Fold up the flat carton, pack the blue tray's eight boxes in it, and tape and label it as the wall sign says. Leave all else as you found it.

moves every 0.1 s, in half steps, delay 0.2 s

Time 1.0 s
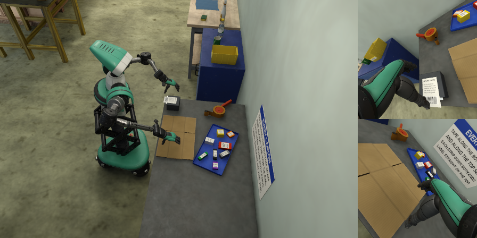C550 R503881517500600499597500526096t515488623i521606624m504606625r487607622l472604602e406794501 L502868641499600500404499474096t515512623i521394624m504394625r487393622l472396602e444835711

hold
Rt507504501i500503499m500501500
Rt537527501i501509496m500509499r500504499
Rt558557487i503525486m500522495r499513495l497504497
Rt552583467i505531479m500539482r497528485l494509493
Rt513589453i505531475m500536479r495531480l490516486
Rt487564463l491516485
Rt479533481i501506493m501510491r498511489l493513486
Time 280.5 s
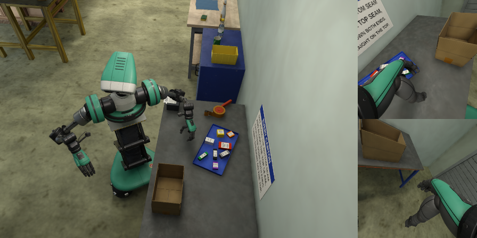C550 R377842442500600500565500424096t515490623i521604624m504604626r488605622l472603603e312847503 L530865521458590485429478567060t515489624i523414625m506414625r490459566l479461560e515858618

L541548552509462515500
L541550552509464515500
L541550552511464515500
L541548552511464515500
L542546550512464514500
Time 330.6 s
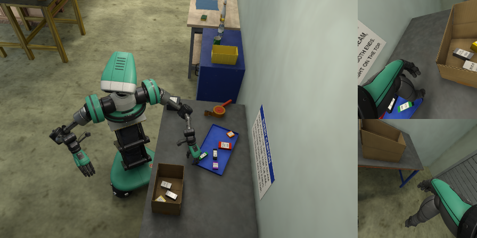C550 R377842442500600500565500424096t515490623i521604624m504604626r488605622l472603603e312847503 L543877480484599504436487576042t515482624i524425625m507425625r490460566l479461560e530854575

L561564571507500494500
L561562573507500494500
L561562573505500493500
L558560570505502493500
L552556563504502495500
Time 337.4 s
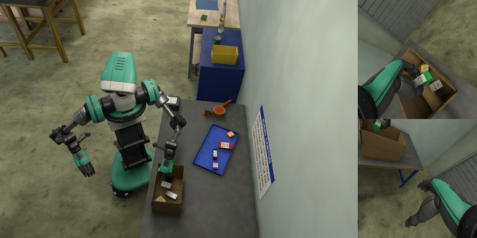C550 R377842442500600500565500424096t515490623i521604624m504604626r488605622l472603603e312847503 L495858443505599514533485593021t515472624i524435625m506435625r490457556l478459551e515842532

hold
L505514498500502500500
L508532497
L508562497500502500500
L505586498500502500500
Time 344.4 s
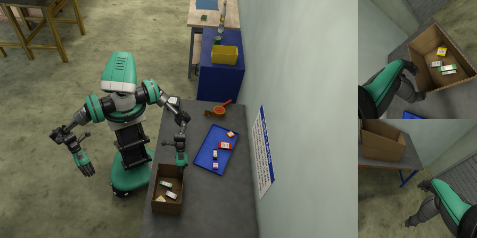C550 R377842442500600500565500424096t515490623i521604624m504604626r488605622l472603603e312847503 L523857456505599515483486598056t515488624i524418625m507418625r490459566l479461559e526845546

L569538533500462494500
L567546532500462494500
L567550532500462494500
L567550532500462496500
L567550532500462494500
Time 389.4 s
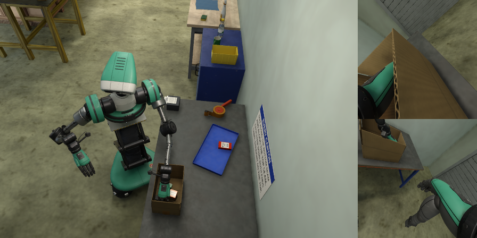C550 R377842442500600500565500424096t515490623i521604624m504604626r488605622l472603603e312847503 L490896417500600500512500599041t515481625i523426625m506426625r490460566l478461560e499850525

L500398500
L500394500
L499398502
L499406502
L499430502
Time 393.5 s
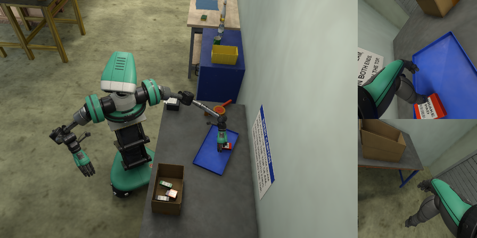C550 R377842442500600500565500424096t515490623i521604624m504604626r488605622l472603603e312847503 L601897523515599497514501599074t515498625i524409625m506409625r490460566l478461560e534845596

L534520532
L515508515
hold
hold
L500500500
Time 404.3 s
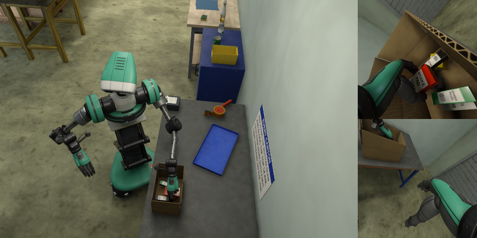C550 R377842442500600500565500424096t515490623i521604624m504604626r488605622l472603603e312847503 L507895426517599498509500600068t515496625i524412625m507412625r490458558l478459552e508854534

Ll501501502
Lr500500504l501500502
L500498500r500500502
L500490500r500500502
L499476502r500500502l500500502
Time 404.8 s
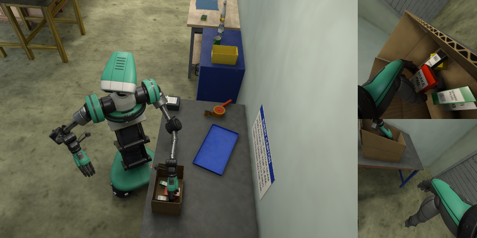C550 R377842442500600500565500424096t515490623i521604624m504604626r488605622l472603603e312847503 L507894426517598498509500600069t515495624i524412625m507412625r490459564l479461557e508854534

L499450502
L500428500
L501406498l500500501
L500394500
L500392500
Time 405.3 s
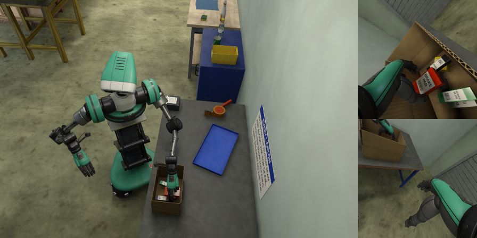C550 R377842442500600500565500424096t515490623i521604624m504604626r488605622l472603603e312847503 L507878426517598498509500600069t515495624i524412625m507412625r490459566l478461559e510850532

L500402500
L498426499
L498452499
L499478502
hold
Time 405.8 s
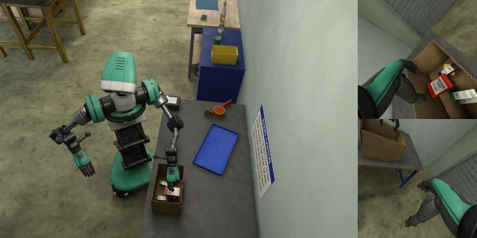C550 R377842442500600500565500424096t515490623i521604624m504604626r488605622l472603603e312847503 L507860426517598498509500600069t515495624i524412625m507412625r490459566l478461560e511842528

hold
hold
R500492500 L500494500
R499476502e508490497 L500476500e486484498
R499462502e512478498 L500460500e475470498
R499456502498500499500e510468502 L497454501e472460499
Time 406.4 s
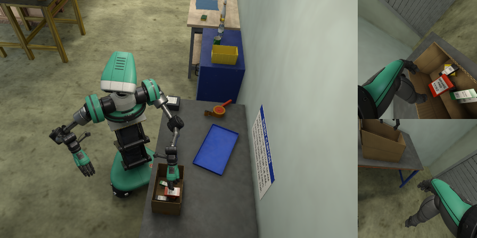C550 R377841442500600501565501424096t515490623i521604624m504604626r488605622l472603603e313846503 L507857426517598498509500600069t515495624i524412625m507412625r490459566l478461560e510841528

R499470502e507472503 L498472504e476472501
R500484500e507488499 Le478490500
hold
L501506498
hold
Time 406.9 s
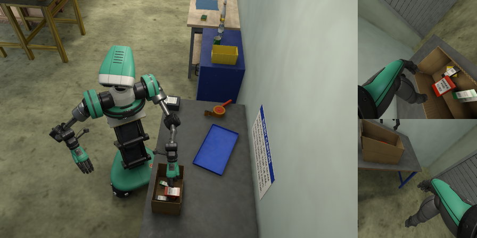C550 R377834442500600500565500424096t515490623i521604624m504604626r488605622l472603603e315841503 L507851426517599498509500600069t515495624i524412625m507412625r490459566l478461560e505835527

R500498500500500500500
hold
B501497502
B504491507
B508483514
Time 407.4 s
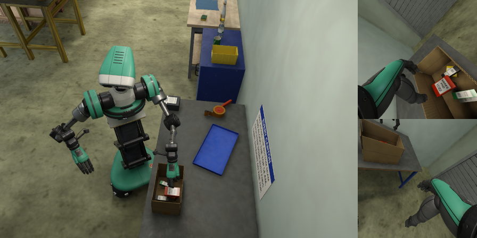C550 R377834442500600500565500424096t515490623i521604624m504604626r488605622l472603603e315841502 L507850426517598498509500600069t515495624i524412625m507412625r490459566l478461560e505835527

B512476520
B515468525
B519462531
B522455536
L499500497 B526450541
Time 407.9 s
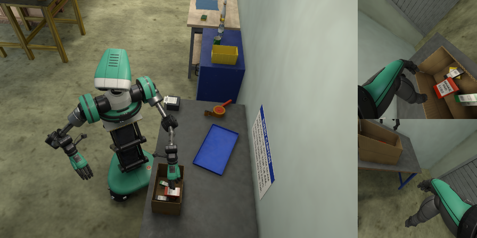C550 R377834425500600500571500430096t515490623i521604624m504604626r488605622l472603603e311841484 L509850421517598499500501600069t515495624i524412625m507412625r490459566l478461560e498835523

B528445545
B531441549
B532438551
B534435553
B534434555
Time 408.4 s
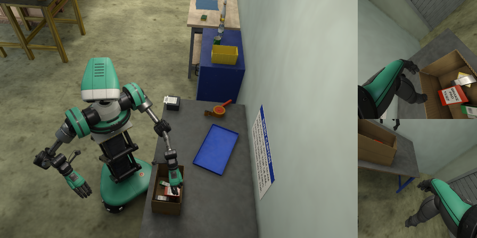C550 R381834397500600500581500441096t515490623i521604624m504604626r488605622l472603603e307841442 L512850413517598502486500599069t515495624i524412625m507412625r490459566l478461560e486835510

B535433556
B535433555
B535433554
B534435553
B532439551
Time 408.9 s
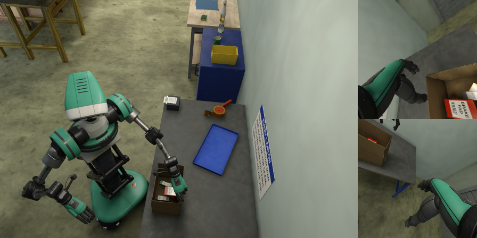C550 R393834362500600500591500458096t515490623i521604624m504604626r488605622l472603603e311841391 L518850402517598505467500594069t515495624i524412625m507412625r490459566l478461560e474835493

B530443548
B527447544
B524451540
B521457535
B518463530
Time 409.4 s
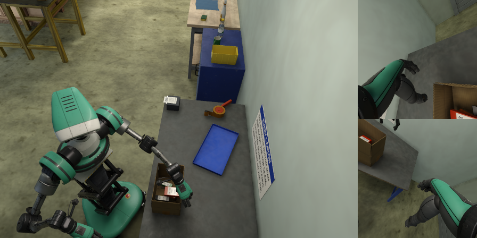C550 R408834334500600500596500473096t515490623i521604624m504604626r488605622l472603603e323841350 L525851395515598508452500588069t515495624i524412625m507412625r490459566l478461560e466835478

B515470524
L500500504500500500500 B511477518
B507485512
B503493506
L500496506
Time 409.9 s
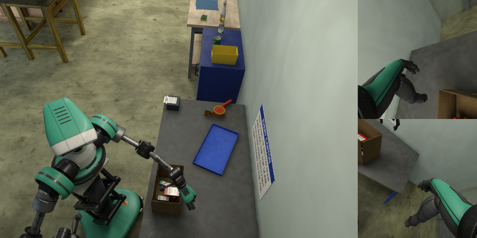C550 R417834321500600500598500481096t515490623i521604624m504604626r488605622l472603603e331841331 L529851391515598510445500583069t515495624i524412625m507412625r490459566l478461560e463835469

hold
hold
hold
hold
hold
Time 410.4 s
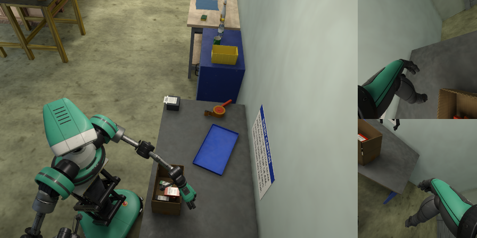C550 R418834322500600500598500481096t515490623i521604624m504604626r488605622l472603603e331841330 L529850392515598510444500583069t515495624i524412625m507412625r490459566l478461560e463835469

hold
hold
Li500499500
Lt500508500i500489498m500494499r500501503
Lt497523496i499475492m499482496r499495523l501502510
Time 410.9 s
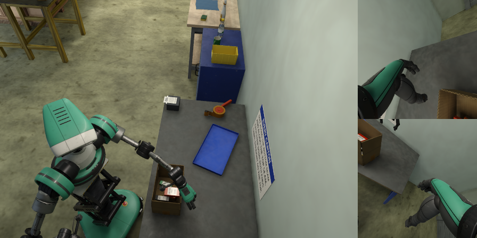C550 R418834322500600500598500481096t515490623i521604624m504604626r488605622l472603603e331841330 L529850392515598510444500583069t515495624i524411625m507412625r490459566l478461560e463835469

Lt500534488i497469488m498472491r495465546l498486537
Lt500532483i497473486m498466485r494423539l493447543
Lt499520486i498481488r496422519l491419518
Lt500508492m499485491r502446496l492427489
Lt501503496l497460478
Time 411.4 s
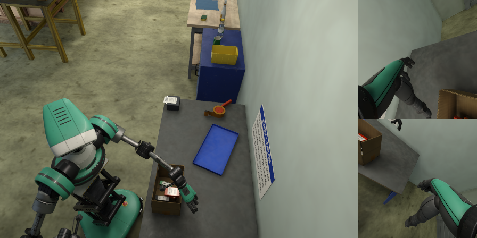C550 R418834322500600500598500481096t515490623i521604624m504604626r488605622l472603603e331841330 L529850392515598510445500583096t514534610i521375611m505375612r484395615l472415606e463835469

Lr502488493l500488489
Rt502501501i500502500 Ll500496495
Rt526517503i501511496m500506499r500502499
Rt553546493i502520490m500519496r499511496l498503498
Rt557575473i505532478m500533489r497526488l495508495
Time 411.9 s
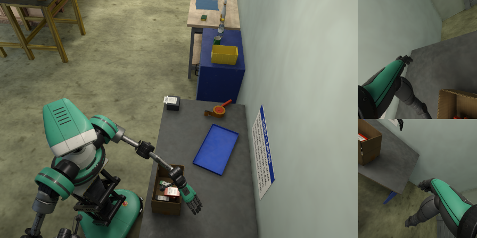C550 R418834322500600500598500481096t529497625i522610622m504608625r488606622l472603603e331841330 L529850392515598510445500583096t515536606i521371607m504370608r487369604l469375583e463835469

Rt528589455i505529476m500539480r496531482l491515488
Rt491575456m501525486r496523485l490516486
Rt481543474i502510489m501513490
Rt483517491m500507493r499508493
Rt491506497r499506494l499503496
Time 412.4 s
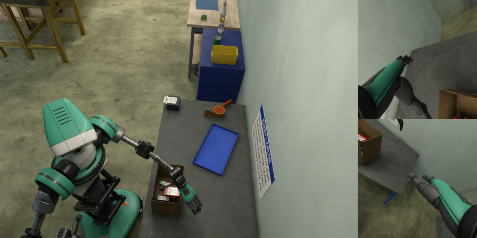C550 R418834322500600500598500481029t562600576i527640601m505649607r483639603l461620590e331841330 L529850392515598510445500583096t515536606i521371607m504370608r487369604l469375583e463835469

R503502503500498500500l500500499 L498500504498502499500
R510506508500494500500m500501499 L496500514496504500500
R524514516499486502500l499503496 L491500531491510501500
R542526529499474502500 L484500554484516502500
R555536538499466502500 L478504573478522502500
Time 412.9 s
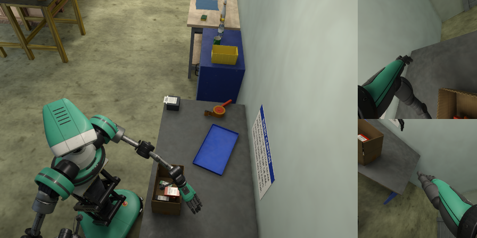C550 R420836323499600500599501486028t555604574i527640601m504653602r482645598l461618591e332841330 L528850394515599506447503585096t515536606i521371607m504370608r487369604l469375583e463838472

R563540546498462504500 L475504585476526501500
R564542549497460503500 L474504589473528502500
R567542547497460501500 L473504591473528502500
R568542546500460500500 L471504590473528502500
R568542546499460502500 L472504588475528503500
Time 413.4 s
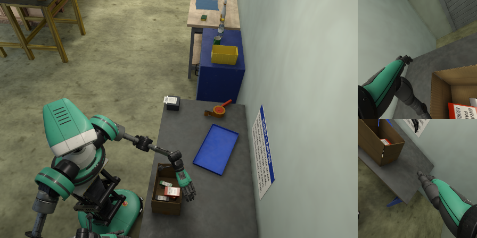C550 R437847335496600497597504522028t555604574i527640601m504653602r482645598l461620589e340836325 L521851416514597479469524592096t515536606i521371607m504370608r487369604l469375583e457850494

R567542547499460502500 L474506589475530503500
R569542548499460502500 L474506589473530502500
R568542546497460501500 L474506589473528502500
R568542546497460501500 L473510586473528502500
R565542547497460501500 L475522581477526503500
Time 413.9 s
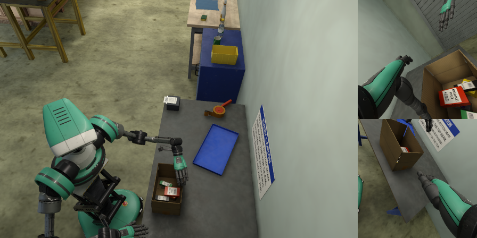C550 R454858347495600494584508554028t555604574i527640601m504653602r482645598l461620589e360842328 L513852437505590456492545589096t515536606i521371607m504370608r487369604l469375583e446857510

R565542547499460502500 L480540570480524502500
R566542545499460502500 L484550554484518502500
R568542546499460502500 L490546535488512502500
R566542545497460501500 L492532518495508502500
R562540543497462501500 L497516507
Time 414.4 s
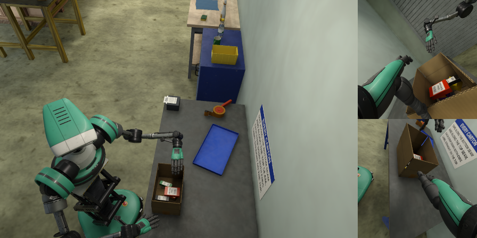C550 R471869359494599492559510580028t555604574i527640601m504653602r482645598l461620589e381844336 L508861450497582443506557582096t515536606i521371607m504370608r487369604l469375583e439861515

R554534538497468501500
R539524527499476502500
R524514516500486500500
R510506506
R501502503499498497500
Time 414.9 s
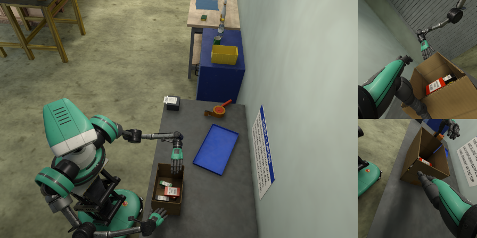C550 R481876366495599489539512591028t555604574i527640601m504653602r482645598l461620589e396842344 L508863451496582443506557582096t515536606i521371607m504370608r487369604l469375583e438861515

hold
R498498499500500500500
L501498498
R500500504 L500500494
R497502512500502500500 L498500488
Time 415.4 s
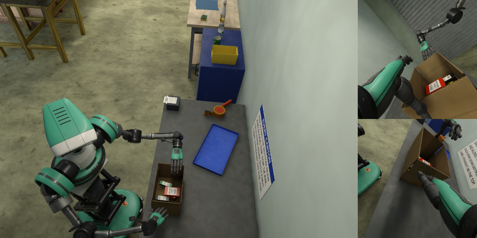C550 R481876366495599489539512591028t555604574i527640601m504653602r482645598l461620589e396842345 L508862451496582443506557582096t515536606i521371607m504370608r487369604l469375583e438861515

R494502519500504500500 L497500481
R493500523500504500500 L497498475
R497500529 L499498467
R500500530 L498500464
R502500527 L496500468
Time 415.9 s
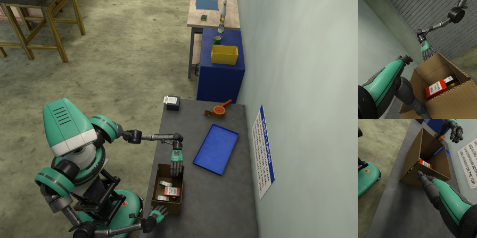C550 R480876371495599489541512590027t555604574i527640601m504652603r482645598l461620589e395843345 L508862446496582443506557582096t516537606i521371607m504370608r487369604l469375583e439861513

R503504525m503504496 L495504470497502501500t498499501
Rm504505495
Ri503509490m505509492
Ri503511488m505511489 Lt503499501
Ri504512486m506513487 Lt505499501
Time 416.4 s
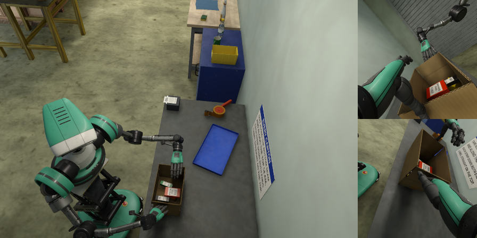C550 R481876373495599490543511589019t555604574i524633608m501642613r482645598l461620589e395844346 L509862444496583445507556583096t511536606i521371607m504370608r487369604l469375583e441861512

R499502508i504513485m507515484 L493508491
R498502490i505513483m507515484 L495508511t506499501
R496490472i504513483m508515484 L497506529t507499501
R495460461i503509486m506513484 L499502539
R493436469i500504495m503510487 L501500539500498500500t502500500
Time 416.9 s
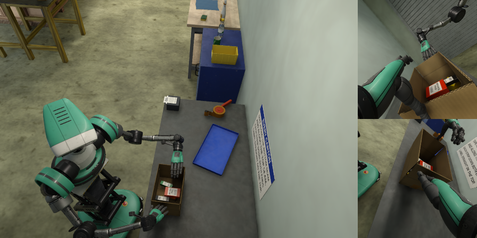C550 R480875369495599489542512590031t555604574i528645596m508656599r482645598l461620588e395844345 L508862447495582443507557582096t517536607i521371607m504370608r487369604l469375583e440861513

R496426498i499501499m497499502 L499504523507500499500t498501500
R497440533i498499501m495494508 L498506506516500498500
R497468570m496494508 L497510492527500498500
R496496594i499499502m498497504 L494514489536500498500t499500499
R495508604i500498502m499498502 L491516490540500497500
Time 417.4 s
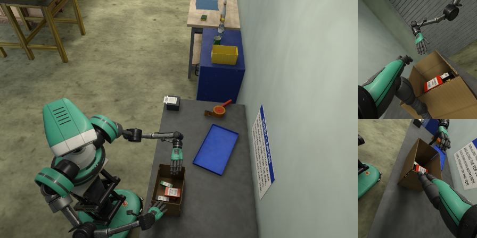C550 R479862376495599489541512590031t555604574i527645595m505655600r482645598l461621588e397839344 L508865451496589455507545589096t516536607i521371607m504370608r487369604l469375583e440859516

R493512599 L491516490540500497500
R496516583 L493520491536500496500
R497528559 L493526491535500495500
R498542532 L495532491532500496500
R495550511 L500532494528500496500
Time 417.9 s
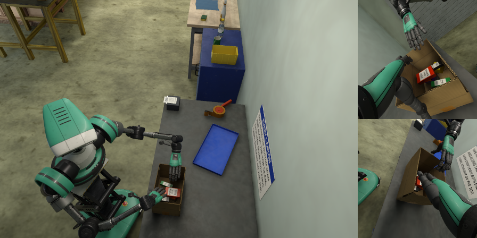C550 R478866395495599489541513590029t555604574i527643597m504653602r482645598l461621588e400844351 L506870450499599484508516598096t515536606i521371607m504370608r487369604l469375583e444855518

R491542501 L509526495520500498500
R483528499 L519518495513500499500
R475512503 L528508494
R470504505 L535502495
R465500505 L536498496
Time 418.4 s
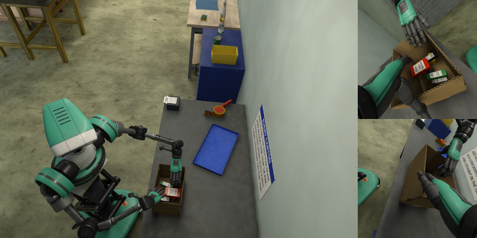C550 R474875397495599489541512590029t555604574i527643597m504653602r482645598l461621588e396849351 L510876449500600500508500600096t515536606i521371607m504370608r487369604l469375583e449852515

R466500503 L536498496
R468500504 L535498495
R475498503 L528498496
R490498502i503499501 L509498499
R513496499 L483498504
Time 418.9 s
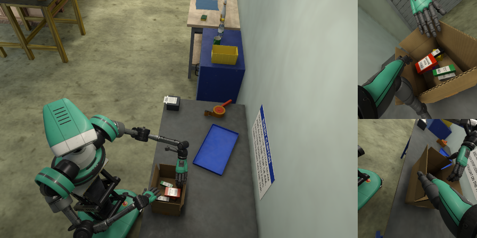C550 R468875398495599489542513590029t555604574i523644596m504653602r482645598l461621588e391851349 L518876448500600500509500600096t515536606i521371607m504370608r487369604l470375584e454849510

R544490494i505499501 L447498508
R560476492i505499502 L431498510
R548450490 L442498508497498501500
R528438479501500498500i500501500 L469494507490500502500
R513450460i498500499 L491484507479500504500
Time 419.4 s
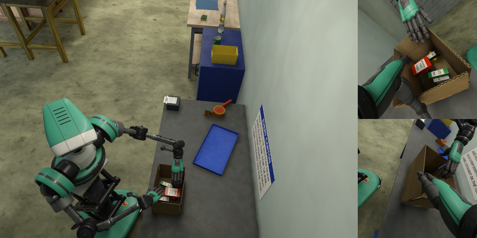C550 R477868396494599489541512590029t555604574i529643598m504653602r482645598l461621588e398846352 L507876449500600499508501600096t515536606i521371607m504370608r487369604l469375583e447853517

R506472440i498501499 L501476509468500504500
R503486430i499500499 L505472509462500503500e477520499
R504492428i499500500 L506470511460500503500
R504494428i500500499 L506472511459500505500
R504494428 L506472511461500505500
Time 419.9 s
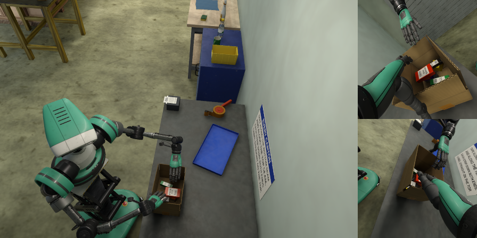C550 R479863382495599490542512590029t555604574i527643598m504653602r482645598l461621588e398842347 L507870450498596473508527596096t515536606i521371607m504370608r487369604l469375583e442857518

R504496428 L505472509462500503500
R503510436i500501499 L505476509466500503500
R501542455l500499501 L502484505475500503500
R500566478l500502497 L501490503486500503500
R499570491
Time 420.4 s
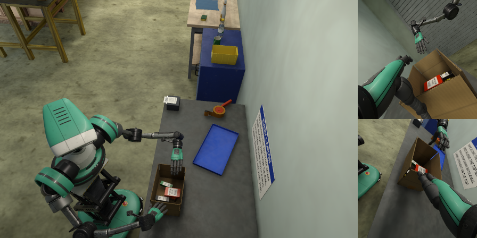C550 R480865366495599490542511590029t555604574i527644597m504653602r482645598l461621588e396839343 L508863452496583445507556583096t515536606i521371607m504370608r487369604l469375583e439860516

R499554497
R500528500 L500500500
hold
hold
hold
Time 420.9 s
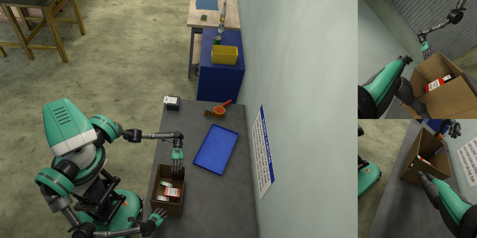C550 R480876365495599489541512590029t555604574i527644597m504653602r482645598l461621588e394843344 L508862452495582443507558582096t515536606i521371607m504370608r487369604l469375583e439860515

R498500506 L500500494
R496500509500502500500 L502500486500502500500
R494502515500506500500 L504500474500506500500
R492502520500508500500 L505500467500506500500
R495502528500506500500 L501500461501504498500
R500500530 L497500460500502500500
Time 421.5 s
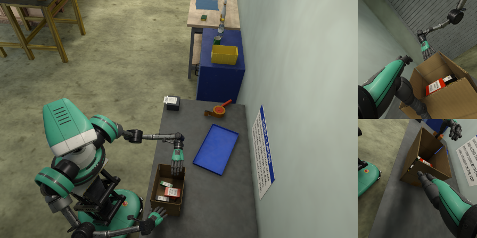C550 R478877369494599489545512588029t555604574i527644597m504653602r482645598l461621588e393845344 L509863446493582443509557581096t515536606i521371607m504370608r487369604l469375583e441860513

R502498527 L497500466
R502498520 L497500477
R501500513500500500500m501501499 Lt499499501
Rm501502498 L498498495
Rm502503497 L499498497
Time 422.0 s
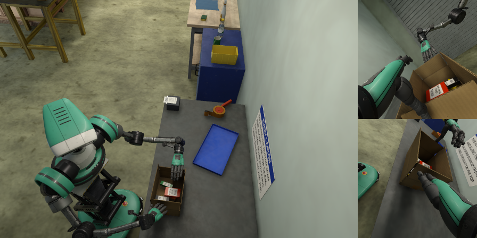C550 R479877373495599490546512588028t555604574i527643597m503651604r482645598l461621588e393846345 L509863440493582443510557581096t516537605i521371607m504370608r487369604l469375583e442860509

Rm502503498
Rm502503497
R501502507m502504495l499502497 L499500493t499499501
R502504512m502505494 L497502486
R504508521m502504495 L497506477
R506510528m502505495 L496510468
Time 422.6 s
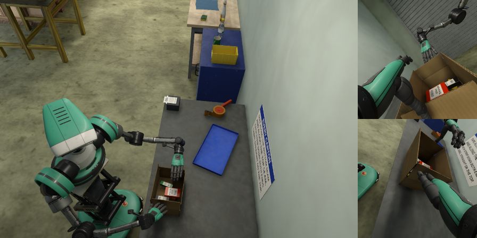C550 R479877374495599490546512588029t555604574i527643597m504651604r482645598l461620588e393846346 L509863439493582443510557581096t515536606i521371607m504370608r487369604l469375583e442861509

R505514535m502505494 L494516463
R505520535 L494522463
R506522533 L495528465t499499501
R505526530 L493532469
R504530526m501504494 L496536472
